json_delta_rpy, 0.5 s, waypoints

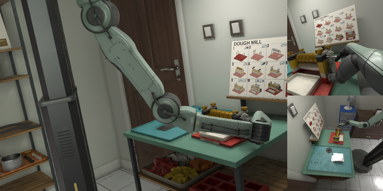R 627 55 822, -9 82 -56, 87 34 36, 35, tips 19 19 149, 19 93 150, 8 53 86, -14 50 77. Base. Camera -1 -1158 1300, 16 97 -20, 97 -19 -16

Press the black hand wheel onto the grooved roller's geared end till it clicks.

{"arm": {"position": {"x": 6.5, "y": -15.6, "z": 5.7}, "rotation": {"roll": 0.1, "pitch": 0.1, "yaw": -0.4}, "grip": 0.24, "thumb": {"thumb_x": 0.1, "thumb_y": 5.2, "thumb_z": 0.0}, "index": {"index_x": 0.0, "index_y": -4.0, "index_z": 0.0}, "middle": {"middle_x": 0.0, "middle_y": -0.5, "middle_z": 3.1}, "ring": {"ring_x": 0.0, "ring_y": -1.5, "ring_z": 2.6}}}
